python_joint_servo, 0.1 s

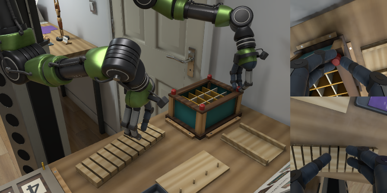R joints 13 1 107 39 -103 104, 465 -245 133, -3 -4 -100, -27 -96 4, 25, tips 0 -21 145, 12 20 146, -12 21 146. L joints -6 45 39 33 -64 116, 734 102 126, -2 5 -100, 48 -87 -5, 5, tips 0 10 144, 12 -12 146, -12 -12 146. Torso joints 845. Base. Camera 658 -795 566, -26 83 -49, 96 29 -2
right.servo_j([0.221, 0.013, 1.863, 0.674, -1.791, 1.817])
right.gripper.move(0.025)
right.move_thumb(0.000, -0.021, 0.145)
right.move_index(0.012, 0.020, 0.146)
right.move_middle(-0.012, 0.021, 0.146)
left.servo_j([-0.108, 0.783, 0.679, 0.574, -1.123, 2.018])
left.gripper.move(0.005)
left.move_thumb(0.000, 0.010, 0.144)
left.move_index(0.012, -0.012, 0.146)
left.move_middle(-0.012, -0.012, 0.146)
torso.move(0.845)
base.move(0.000, 0.000, 0.000)

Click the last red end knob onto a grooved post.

right.servo_j([0.222, 0.011, 1.869, 0.674, -1.794, 1.818])
right.move_index(0.012, 0.021, 0.146)
right.move_middle(-0.012, 0.022, 0.146)
left.servo_j([-0.108, 0.763, 0.736, 0.566, -1.156, 2.039])
left.gripper.move(0.000)
left.move_thumb(0.000, -0.009, 0.133)
left.move_index(0.012, 0.005, 0.139)
left.move_middle(-0.012, 0.005, 0.139)
